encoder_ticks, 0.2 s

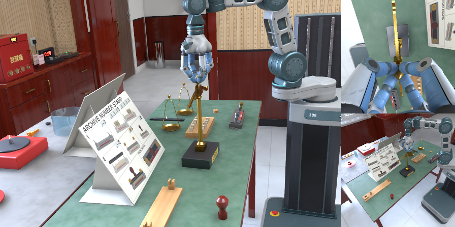R joints 46 12 8 90 -1 82 83, 366 -423 1091, 0 0 -100, -77 -64 0, 11, tips 0 -14 156, 15 0 157, 0 16 157, -15 0 157. Torso joints 590. Base. Camera 1637 -58 1413, -88 -34 -33, -33 94 -7
2570,2188,2136,3074,2041,2983,2991,11,0,-14,156,15,0,157,0,16,157,-15,0,157,590,0,0,2048

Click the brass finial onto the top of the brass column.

2569,2189,2137,3083,2041,2974,2990,0,0,13,138,-27,0,122,0,-27,120,26,0,122,590,0,0,2048
